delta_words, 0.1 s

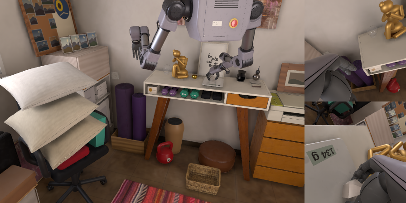R 537 617 1811, 5 89 46, -99 -1 13, 39, tips 15 19 124, 23 72 125, 5 73 125, -11 40 65, -27 38 59. L -82 402 1640, 14 98 -17, 5 -18 -98, 96, tips 15 12 123, 26 -105 124, 5 -106 125, -16 -106 122, -40 -102 103. Base. Camera 1534, 0 42 91, 100 -1 0

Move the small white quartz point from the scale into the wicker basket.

R up 14 near 1 tipaway 0 close 16t501517496i499492498m500491497r500500497l500500498 L right 0
